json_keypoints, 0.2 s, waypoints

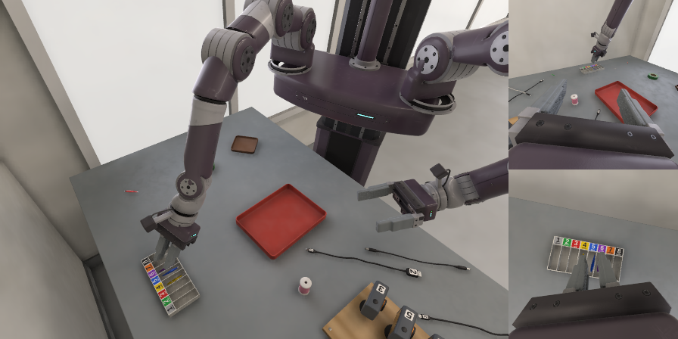R 630 -225 896, 50 -16 -85, -6 -99 15, 22. L 334 167 1022, 61 -77 -18, -79 -59 -16, 94. Base. Camera 833 146 1541, -63 -37 -69, -51 86 1
{"right": {"points": [570.0, -205.8, 998.8, 630.7, -204.1, 893.2, 628.4, -245.4, 899.5]}, "left": {"points": [261.1, 259.4, 1044.1, 288.6, 133.2, 1013.0, 379.2, 200.0, 1031.0]}, "base": [0.0, 0.0, 0.000]}

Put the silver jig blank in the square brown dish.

{"right": {"points": [565.6, -236.9, 1013.2, 612.4, -218.4, 901.8, 619.2, -264.3, 906.8]}, "left": {"points": [261.2, 259.2, 1044.2, 288.7, 133.0, 1013.0, 379.3, 199.8, 1031.1]}, "base": [0.4, -0.4, 0.000]}
